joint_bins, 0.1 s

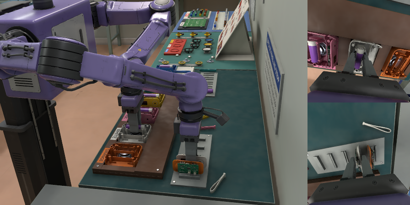R joints 103 30 56 86 84 75 23, 551 -158 44, 0 0 -100, 9 -100 0, 21. L joints 92 13 73 112 -69 -88 -50, 336 -36 47, 0 0 -100, 9 -100 0, 26. Torso joints 733. Base. Camera 723 -953 618, -29 85 -44, 95 30 -6

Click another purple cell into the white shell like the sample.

128 128 128 128 128 128 128 57 129 128 128 129 129 128 128 84 128 128 128 128
